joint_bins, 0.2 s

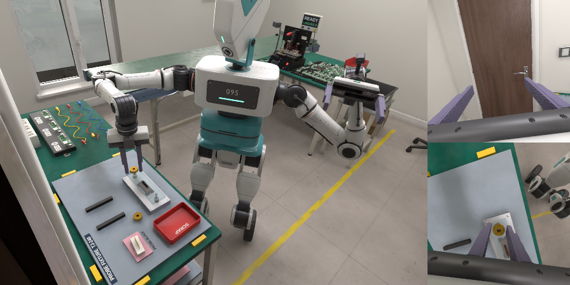R joints 88 61 -79 109 -88 98 -162, 432 -294 76, 0 0 -100, -50 87 0, 37. L joints 19 54 60 144 -96 90 22, 371 363 405, 98 -20 -7, -19 -98 2, 128. Torso joints 267. Base. Camera 1069 112 716, -80 -15 -58, -23 97 7

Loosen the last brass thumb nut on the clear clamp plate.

128 128 129 128 128 128 152 73 128 128 128 128 128 128 128 255 128 128 128 128
